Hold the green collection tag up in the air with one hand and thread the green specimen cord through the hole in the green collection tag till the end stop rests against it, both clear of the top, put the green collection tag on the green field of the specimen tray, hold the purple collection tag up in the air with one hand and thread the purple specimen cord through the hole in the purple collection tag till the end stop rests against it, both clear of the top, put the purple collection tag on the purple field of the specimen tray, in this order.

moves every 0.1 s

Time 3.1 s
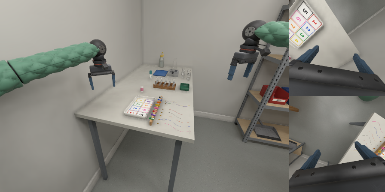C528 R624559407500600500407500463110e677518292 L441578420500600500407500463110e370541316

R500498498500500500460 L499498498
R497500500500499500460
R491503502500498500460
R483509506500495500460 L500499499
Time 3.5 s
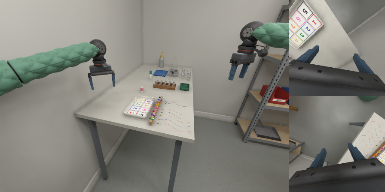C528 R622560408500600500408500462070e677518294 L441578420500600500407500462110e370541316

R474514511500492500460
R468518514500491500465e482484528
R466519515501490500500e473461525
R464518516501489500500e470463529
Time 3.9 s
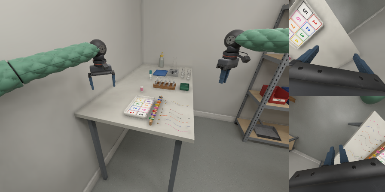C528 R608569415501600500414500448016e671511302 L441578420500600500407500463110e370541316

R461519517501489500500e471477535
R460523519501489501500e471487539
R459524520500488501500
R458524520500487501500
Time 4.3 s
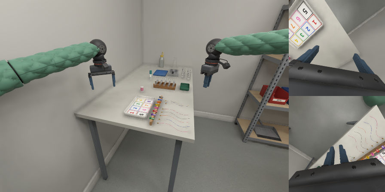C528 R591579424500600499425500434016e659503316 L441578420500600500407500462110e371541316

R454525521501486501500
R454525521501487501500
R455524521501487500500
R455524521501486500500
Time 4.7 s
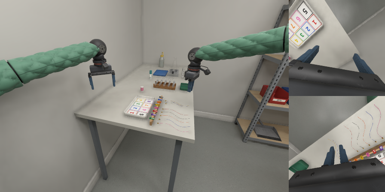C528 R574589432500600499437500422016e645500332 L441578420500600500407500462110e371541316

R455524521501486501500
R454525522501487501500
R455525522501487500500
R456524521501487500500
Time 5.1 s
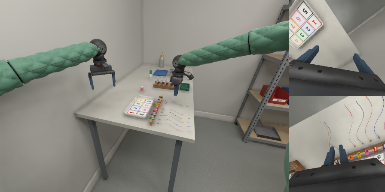C528 R553602443501600500456500410016e628501347 L442578420500600500407500462110e371541316

R459522518501488501500
R465518516501490501500
R475512512501493500500
R483507507501495500500
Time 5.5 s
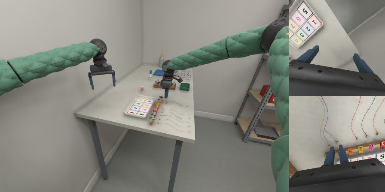C528 R540610449501600500468500405016e615504357 L442578420500600500407500462110e371540315

R492502503
hold
hold
R499497498500500500500
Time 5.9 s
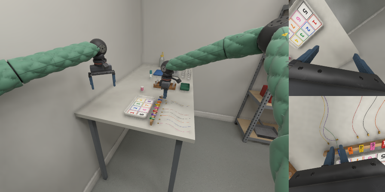C528 R539611450500600500470500405016e613505359 L442578420500600500407500462110e371540316

R499498499
hold
hold
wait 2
R500497498
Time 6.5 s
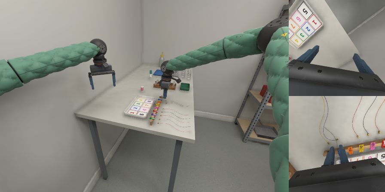C528 R538611450500600500470500405016e613505359 L442578420500600500407500462110e371540316

R500496497
R500496497
hold
hold
hold
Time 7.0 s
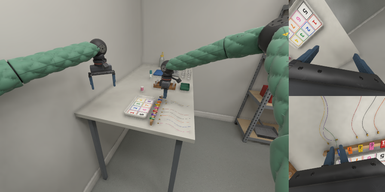C528 R539610450500600500470500405016e613505358 L442578420500600500407500462110e371540316

R499503499
R499509500
R500515500
R500519500e488514513
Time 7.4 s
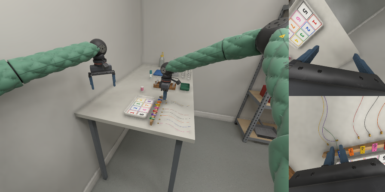C528 R538614450500600500470500405016e613507360 L442578420500600500407500462110e371540316

R500517500e488513512
R499512500e489512511
R500507499e491511509
R500504498e492509508
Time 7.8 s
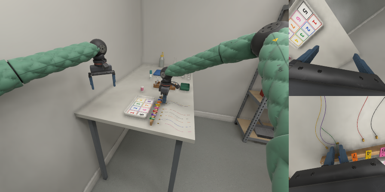C528 R538621451500600500470500405016e611509361 L442578420500600500407500462110e371541316

Re493508507
hold
hold
R500498499500500500496
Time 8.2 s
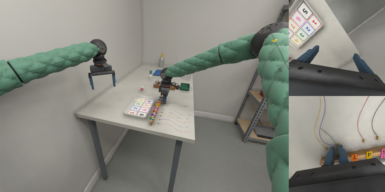C528 R538622450500600500470500405016e611509362 L442578420500600500407500462110e371541316

hold
hold
R499497499500500500497
hold
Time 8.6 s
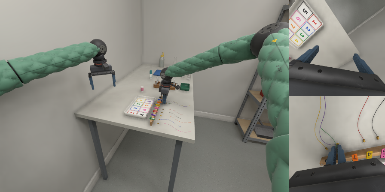C528 R538622451500600500470500405008e611509362 L442578420500600500407500462110e371541316

R500498499500500500497
hold
hold
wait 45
R500497500
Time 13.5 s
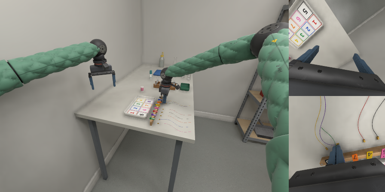C528 R539622451500600500470500405001e611509362 L442578420500600500407500462110e371541316

R501497502
R501497503
R501497503
R501497503
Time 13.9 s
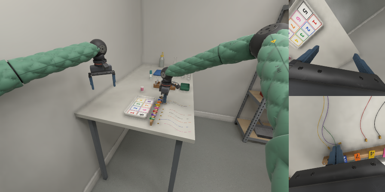C528 R539622452500600500470500405001e611510362 L442578420500600500407500462110e371541316

R501497502
R500497501
R500498500
hold
hold
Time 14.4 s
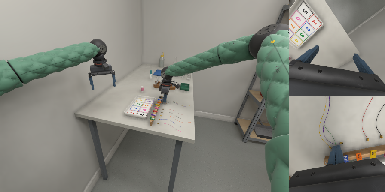C528 R539622453500600500470500405001e611510362 L442578420500600500407500462110e371541316

hold
R499496499500499499500
R499494499500498498500
R497492500500496496500
R497489500499495495500
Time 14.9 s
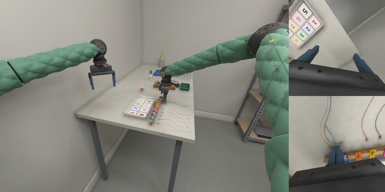C528 R539621454502600500472500404001e609509363 L442578420500600500407500462110e371541316

R495486500498494493500
R496485500498493492500
R494484501499493491500
R494484501499492491500
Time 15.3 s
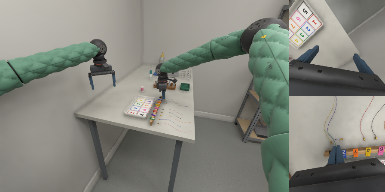C528 R537615454514599498482500402001e601505364 L442578420500600500407500462110e371541316

R492484499499491490500e473502510
R492485497499491488500e477508511
R489486495499490487500e477510512
R488486494500488486500e477510512
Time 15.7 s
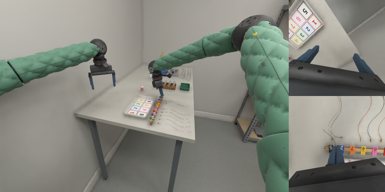C528 R534610454529596499495501400001e594504366 L442578420500600500407500462110e371540316

R487486494500488486500e477510511
R487486494501488486500e477510511
R489486495502489487500e481510510
R492485495502489487500e484510509
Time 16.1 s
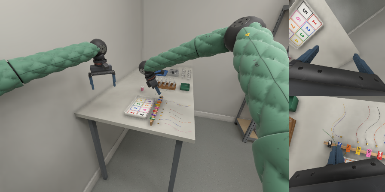C528 R529604452547588507513501401001e589505368 L442578420500600500407500462110e372540316

R496484496502490488500e484505506
R498484498502491489500e484501504
R498482498503491490500e486501504
R500483499503491490500e490504504
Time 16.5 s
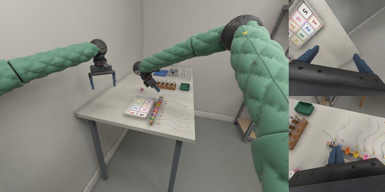C528 R527598451560577519529501404001e586503368 L442578420500600500407500462110e372541316

R501483499503491490500e492505504
R500484499504492491500e492504504
R499483499505492490500e492503503
R499484498504492491500e492503503
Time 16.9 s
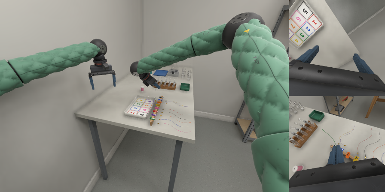C528 R527591451568567531541501409001e586502367 L442578420500600500407500462110e372541316

R499485499504492492500e493502503
R499487499503494493500e493502503
R500491499502496495500e492504504
R500494499502497497500e493505504
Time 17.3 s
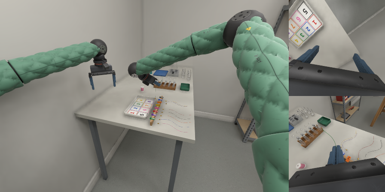C528 R527586452570558540550500413001e586501367 L442578420500600500407500462110e372541316

hold
hold
hold
hold
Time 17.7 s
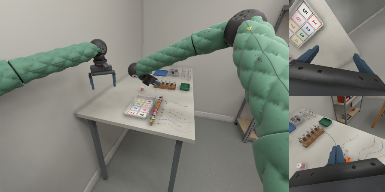C528 R527586452570557542551500414001e587500366 L442578420500600500407500462110e372541316

hold
R499498498
hold
R499498499
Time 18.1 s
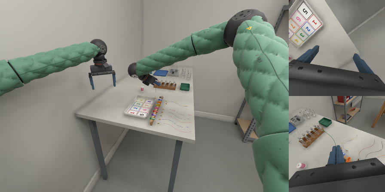C528 R527586451570557542551501414001e587500366 L442578420500600500407500462110e372541316

hold
hold
hold
hold
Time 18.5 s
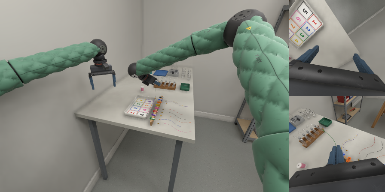C528 R527586452570557542551501414001e586500366 L442578420500600500407500462110e372541316

hold
R501498497
R504498496
R507498495
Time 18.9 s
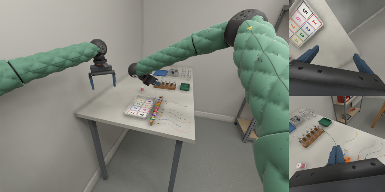C528 R528586451570557542551501414001e587500366 L442578420500600500407500462110e372541316

R510498493
R513499491
R515499489
R516500489
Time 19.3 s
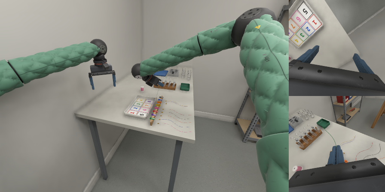C528 R533586448570557542551501414001e593499364 L442578420500600500407500462110e372541316

R517500489
R516501489499501500500e510508501
R515502490499502501500e510511502
R513507492498503502500
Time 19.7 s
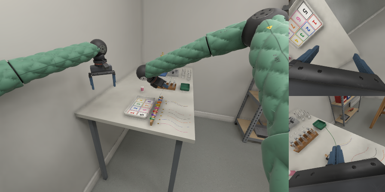C528 R540588444570558541550500413001e600500362 L442578420500600500407500462110e372541316

R511510493497505504500
R509514494497508506500
R507516494497509508500
R507516493496510509500
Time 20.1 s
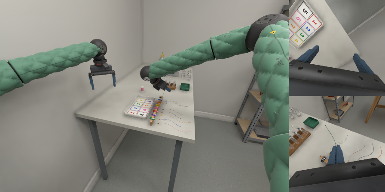C528 R544593442569564532542500409001e605504362 L442578420500600500407500462110e372541316

R508515491496511510500
R509512490496512511500
R510510489497513512500
R510509488497513513500e511508498
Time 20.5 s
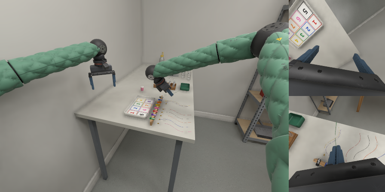C528 R549601438561578515524500403001e612510362 L442578420500600500407500462110e371541316

R510509488498513513500e511504496
R509507488499514513500e514509497
R509509489499514513500e517514497
R509509491499513513500e513508496
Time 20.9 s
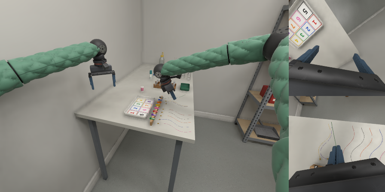C528 R553605434546589502504501400001e621512358 L442578420500600500407500462110e371541316

R508509492500513513500e513505494
R507508492501513513500e516510494
R507509492502513513500
R507509493502513513500
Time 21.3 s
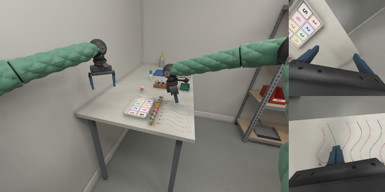C528 R556610431527596496484500401001e631515352 L442578420500600500407500462110e371541316

R507508494502513513500
R507510495503512512500
R506511495504511510500e514511493
R505512495503509508500e507502495
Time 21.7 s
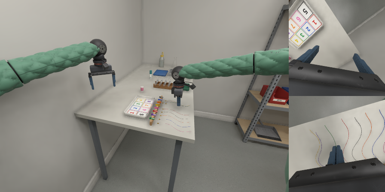C528 R559615429509599497466500406001e642521347 L442578420500600500407500462110e371541316

R505513495503507507500e505504497
R505513496502506505500e504509500
R504512497502504503500e502510502
R502508498501502502500
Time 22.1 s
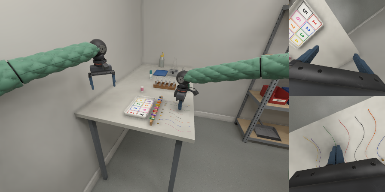C528 R561621428501600499458500409001e646524344 L442578420500600500407500462110e371541316

R502505498501501501511
hold
R500499498500500500500
hold
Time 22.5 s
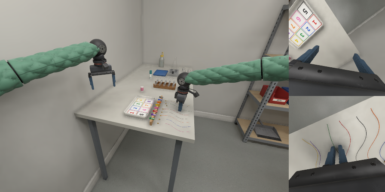C528 R562623428500600500457500410012e647525343 L442578420500600500407500462110e371541316

hold
hold
R499494498
R499489498
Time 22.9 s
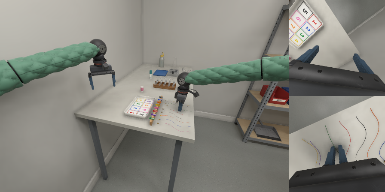C528 R562623428500600500457500410012e647524343 L442578420500600500407500462110e371541316

R500481499
R500476499
R499474499
R500475498
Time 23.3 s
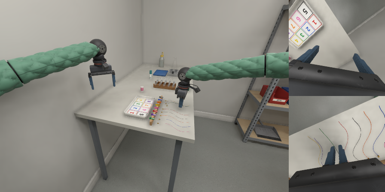C528 R562614428500600500457500410012e648522341 L442578420500600500407500462110e371541316

R500479499
R500487499
R499492499500501500500
hold
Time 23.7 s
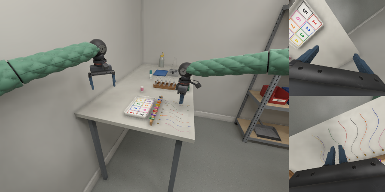C528 R562608428500600500457500410012e648520340 L442578420500600500407500462110e371541316

R499498498500500500500
hold
R500498499
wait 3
R493498502500501500497
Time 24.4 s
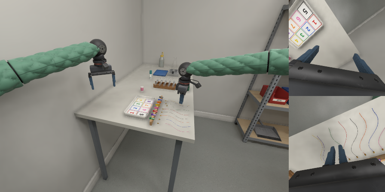C528 R562608428500600500457500410012e648520340 L442578420500600500407500462110e371541316

R486499507500503500500
R476500514500505500500
R469500519500506500497e464494529 L499499499
R464500522501507500500
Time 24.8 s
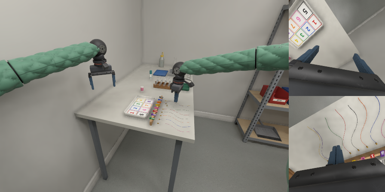C528 R552609434500600499451500413000e638517348 L442578420500600500407500463110e371541316

R465502521501507500500
R470504518501506500500
R476507514500505501500
R487513507500503501500
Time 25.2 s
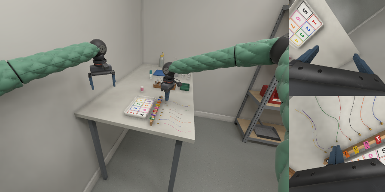C528 R539612442500600500443500418000e625515357 L442579420500600500407500462110e371541316

R495518501501502500500
R499517499501501500500 L501498498
R500513498e487504509
R501510498e486499508
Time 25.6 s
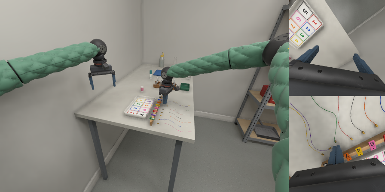C528 R538619443500600500442500419000e622516359 L442578420500600500407500462110e371541316

R502505497e488498506
R504502496e492501505 L498498499
R505500495
R505498495
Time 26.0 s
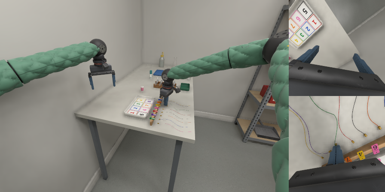C528 R540622442500600500442500419000e622514358 L442578420500600500407500463110e371541316

R505498495 L500499498
R504496495
R503494496
R502491497
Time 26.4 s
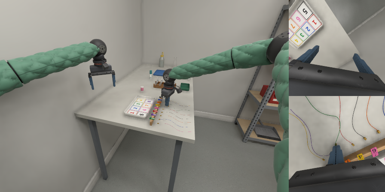C528 R541621440500600500442500419000e624514357 L442578420500600500407500462110e371541316

R500487498500500500516
R498481500
R498478500
R498481500
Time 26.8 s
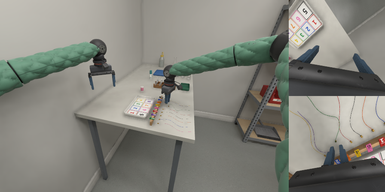C528 R541616440499600500442500419016e625511355 L442578420500600500407500462110e371541316

R499487500
R499492500
hold
hold
L500498499
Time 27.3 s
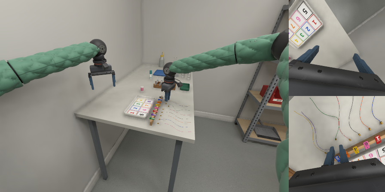C528 R541612441500600500442500419016e625510355 L442578420500600500407500462110e371541316

hold
hold
hold
R499499494
R499500489
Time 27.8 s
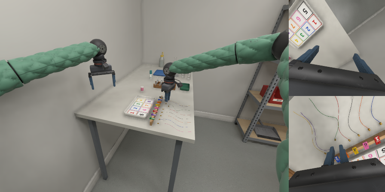C528 R541612440500600500442500419016e625510355 L442578420500600500407500462110e371541316

R499502483
R499506481
R499511485
R500515492
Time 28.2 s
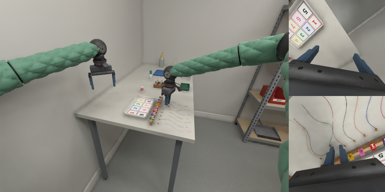C528 R541615434500600500442500419016e627511353 L442578420500600500407500462110e371541316

R501515498500499499500
R502513501
R503505503500500500500
R505500504
